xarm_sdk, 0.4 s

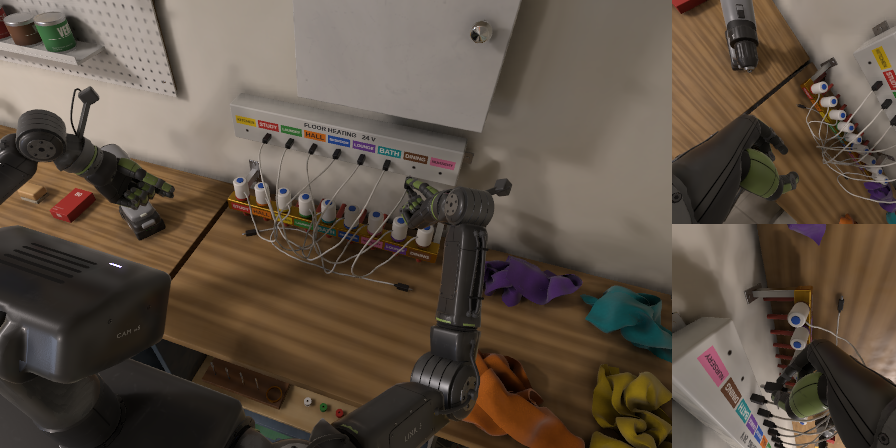R 675 -218 244, 69 72 -6, 1 -9 -100, 2, tips 15 33 124, 16 55 126, 7 45 63, -10 43 56, -22 42 51. L 441 218 298, 24 -86 -45, -36 -51 78, 16, tips 15 -25 124, 15 -68 126, 6 -44 74, -10 -40 66, -21 -39 59. Base. Camera -59 -299 875, 66 22 -72, 33 -94 1
right.set_servo_cartesian([674.8, -218.3, 244.3, -93.4, -4.3, -43.8])
right.set_gripper_position(15)
right.move_thumb(15.2, 33.1, 124.0)
right.move_index(16.2, 54.6, 125.5)
right.move_middle(6.7, 44.9, 62.8)
right.move_ring(-9.9, 43.1, 56.0)
right.move_little(-21.8, 41.6, 50.9)
left.set_servo_cartesian([441.4, 217.7, 298.4, 119.6, -25.8, 1.7])
left.set_gripper_position(143)
left.move_thumb(15.0, -24.9, 124.3)
left.move_index(14.9, -68.4, 125.6)
left.move_middle(6.1, -43.7, 74.1)
left.move_ring(-9.7, -40.4, 66.3)
left.move_little(-21.5, -38.7, 59.5)
base.move(0.0, 0.0, 0.0)

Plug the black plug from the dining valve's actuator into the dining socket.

right.set_servo_cartesian([699.1, -217.8, 244.3, -92.5, -3.7, -45.4])
right.set_gripper_position(0)
right.move_thumb(18.7, 53.1, 116.5)
right.move_index(20.2, 34.6, 116.0)
right.move_middle(6.7, 45.0, 62.7)
right.move_ring(-10.1, 43.0, 55.8)
right.move_little(-21.4, 41.6, 50.9)
left.set_servo_cartesian([441.3, 217.6, 298.5, 119.6, -25.8, 1.7])
left.move_thumb(15.2, -24.9, 124.3)
left.move_index(14.7, -68.1, 125.5)
left.move_middle(5.7, -43.7, 73.6)
left.move_ring(-9.8, -40.4, 65.6)
left.move_little(-21.6, -38.8, 58.7)
base.move(0.1, 0.0, 0.0)
